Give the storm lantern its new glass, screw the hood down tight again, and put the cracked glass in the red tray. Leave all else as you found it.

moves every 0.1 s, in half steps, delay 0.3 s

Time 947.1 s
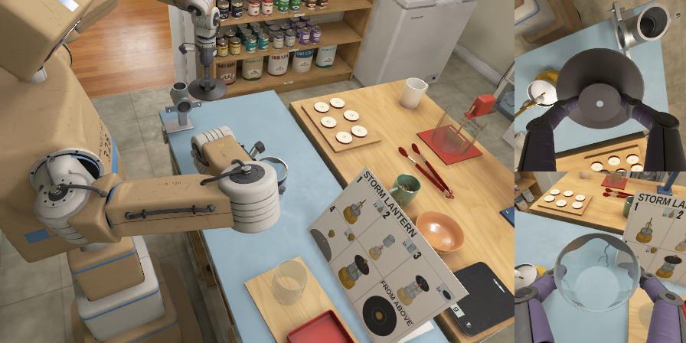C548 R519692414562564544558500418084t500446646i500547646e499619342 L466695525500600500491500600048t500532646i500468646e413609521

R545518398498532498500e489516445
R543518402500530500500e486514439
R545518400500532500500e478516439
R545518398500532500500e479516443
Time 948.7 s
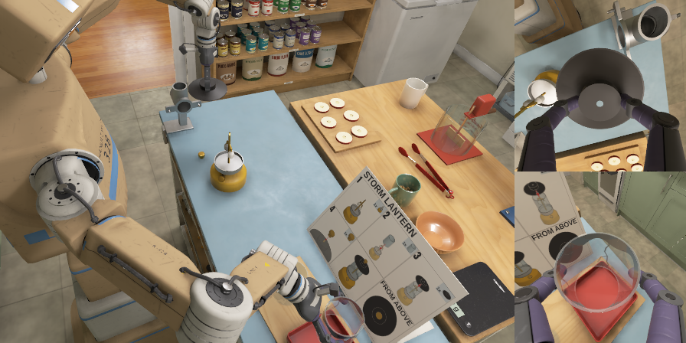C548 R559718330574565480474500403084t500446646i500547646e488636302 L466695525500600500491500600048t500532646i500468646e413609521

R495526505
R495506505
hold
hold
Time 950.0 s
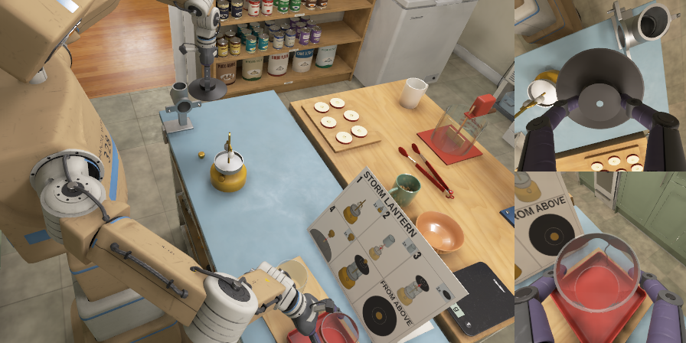C548 R560734329574564479473500404084t500446646i500547646e490644307 L466695525500600500491500600048t500532646i500468646e413610521

R496526501
R496528501
R498524502
R496522501e500524510
R496520499e497524507
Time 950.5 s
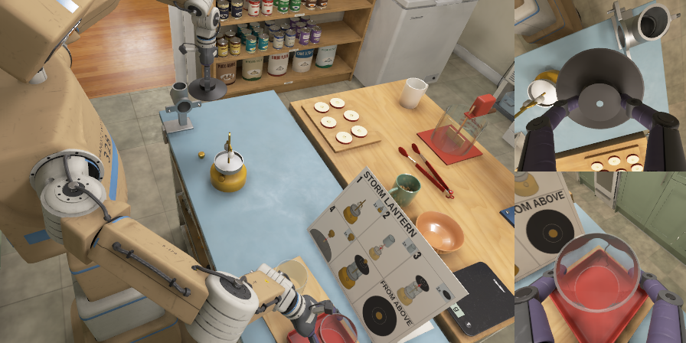C548 R560737329574564479473500404084t500446646i500547646e490646309 L466695525500600500491500600048t500532646i500468646e413610521

R496510501502500500500e499516506
hold
hold
hold
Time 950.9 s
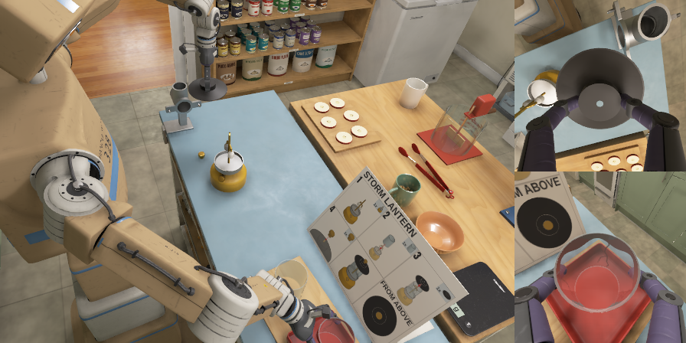C548 R560743329574564479473500404084t500446646i500547646e490651310 L466695525500600500491500600048t500532646i500468646e413610521

Rt500510500i500484499
R496498501t500499500i500499500
Rt500498500i500502500
Rt500496500i500504500
Rt500491500i500512500
R494494503t500487500i500518500
R481482505t500493500i500513500
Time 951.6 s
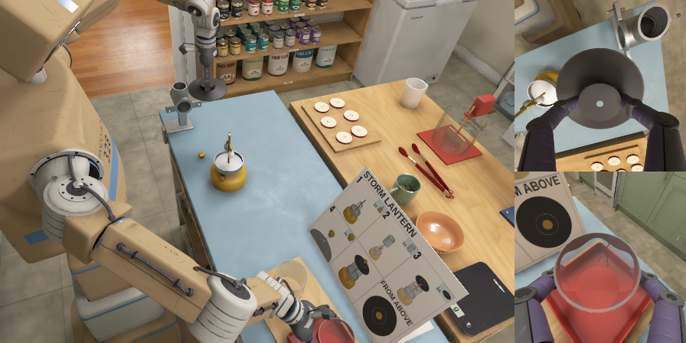C548 R560743329574564479473500404088t500444646i500549646e490651310 L466695525500600500491500600048t500532646i500468646e413610520

R467470509t500499500i500506500
R457462511
R452456514t500502500
R450454514
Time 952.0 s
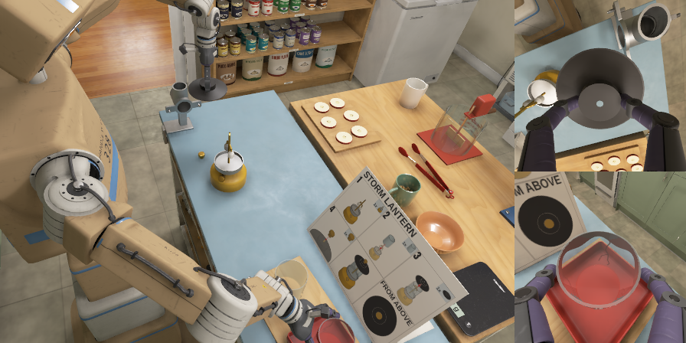C548 R559743329574564479473500404112t500434646i500562647e490650309 L466695525500600500491500600048t500532646i500468646e413610521

R448454516
R449458524500498500500
R447460535498492500500
R446464553498484500500
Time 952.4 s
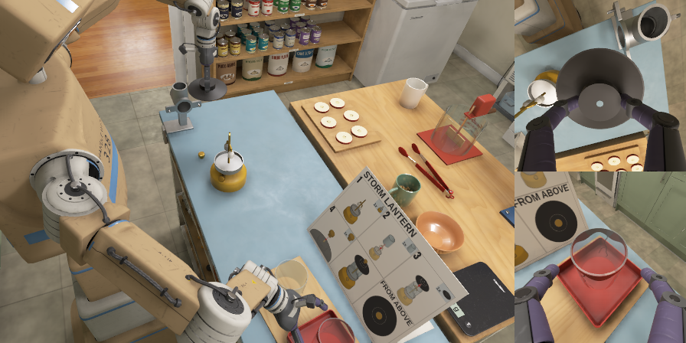C548 R549734332574564480473500404113t500435646i500564647e487646303 L466695525500600500491500600048t500532646i500468646e413610521

R446470567500478500500
R443484578500476500500
R446500579498476498500
R446514579498474498500
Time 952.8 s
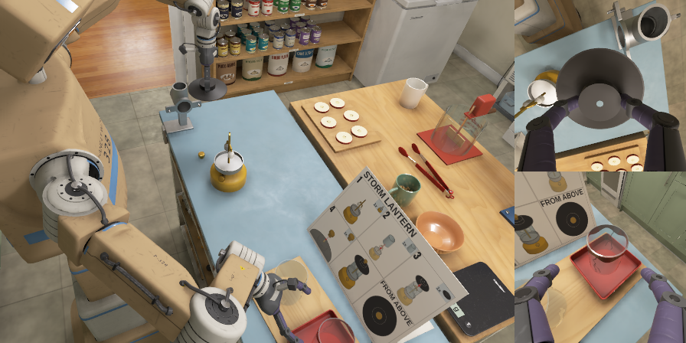C548 R537725340575564485480500402112t500435646i500564647e486646301 L466695525500600500491500600048t500532646i500468646e413610520

R448524571500478500500
R456522557500482500500e520514548
R468516539500486500500
R483506521
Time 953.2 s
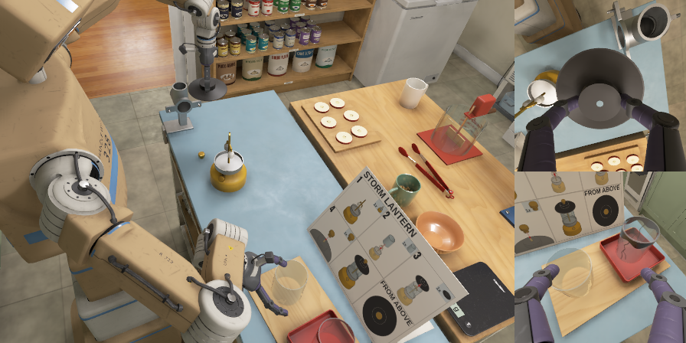C548 R527725355577564497496500400112t500435646i500564647e488655309 L466695525500600500491500600048t500532646i500468646e413610520

R493500507500498500500
hold
hold
hold
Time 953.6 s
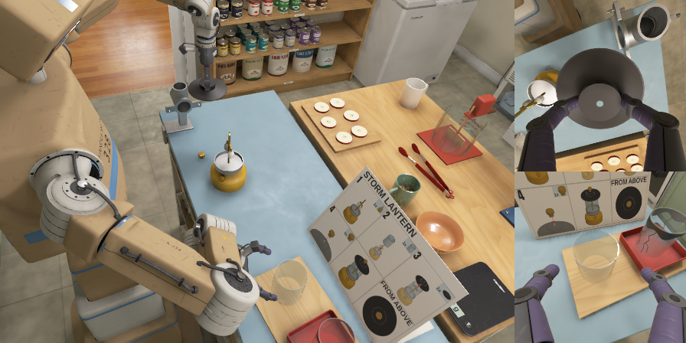C548 R520729367577564507509500400112t500435646i500564647e491657317 L466695525500600500491500600048t500532646i500468646e413610521

R496494501
R497504509500500502500
R508518511e544448586
R524522510e555412629
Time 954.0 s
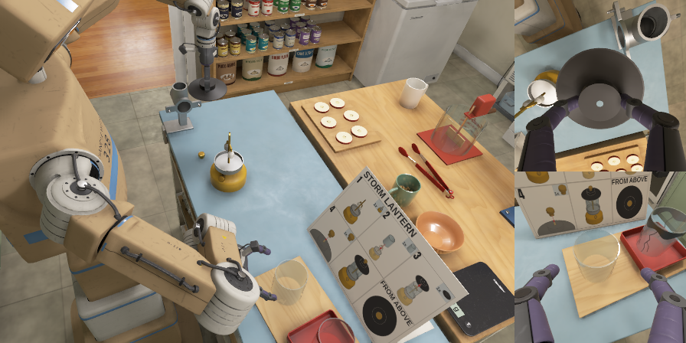C548 R520730367576564507509500400112t500435646i500564647e492657318 L466695525500600500491500600048t500532646i500468646e413610521

R541522504498502498500e536420610
R543530503e514460548
R539530502e502496486
R534526499e496510474
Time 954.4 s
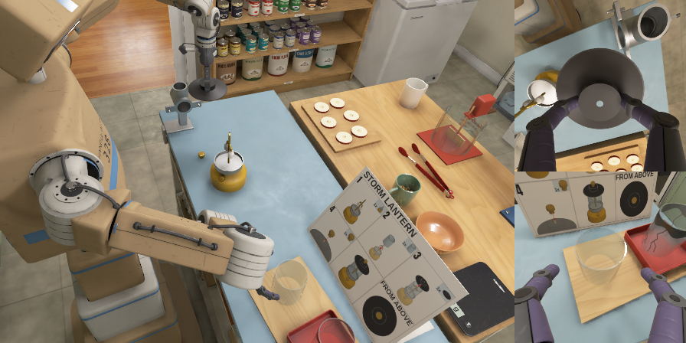C548 R523734369576564508510501400112t500435646i500564647e498647332 L466695525500600500491500600048t500532646i500468646e413610520

R533522501e496512488
R525520504e498512498
R511510504e500506500
hold
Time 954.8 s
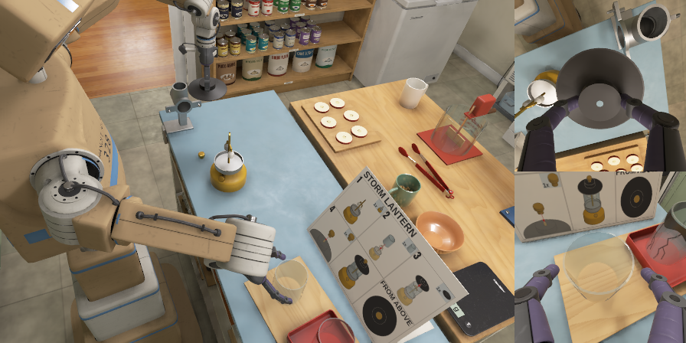C548 R532741369576564506508500400112t500435646i500564647e499645335 L466695525500600500491500600048t500532646i500468646e413609521

hold
hold
hold
hold
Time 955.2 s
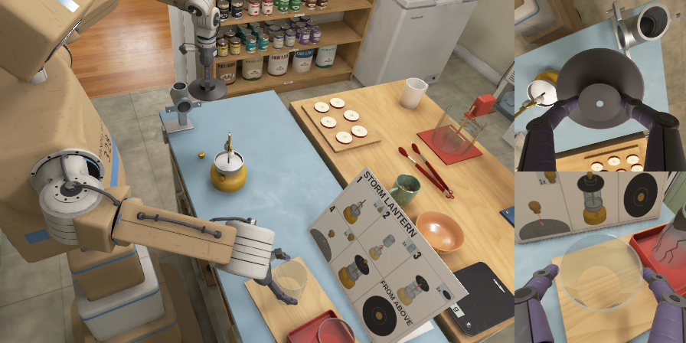C548 R535743370576565507509500400112t500435646i500564647e499646335 L466695525500600500491500600048t500532646i500468646e413610521

R497498496
hold
R497498496
hold
hold
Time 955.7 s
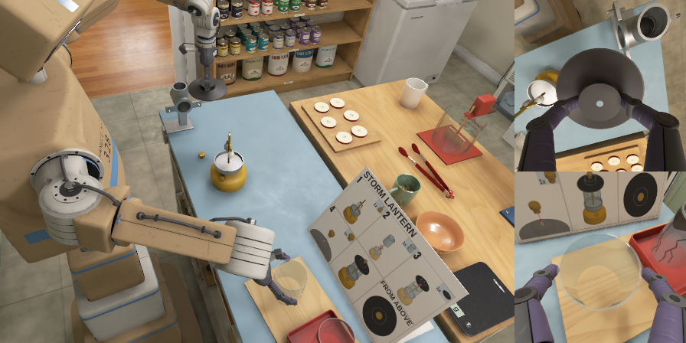C548 R535744370576565507509500400112t500435646i500564647e499646335 L466695525500600500491500600048t500532646i500468646e413610521

Rt500502500i500498500
Rt500511500i500488500
Rt500511500
Rt500510500i500488500
Rt500506500i500489500
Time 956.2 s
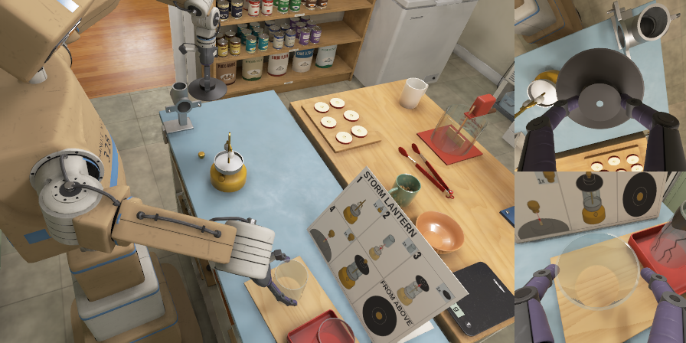C548 R535744369576565507509500400110t500437646i500563647e499646335 L466695525500600500491500600048t500532646i500468646e413610521

Rt500496501i500497501
Rt500502502i500489501
Rt500510501i500479499
Rt500515501i500475498
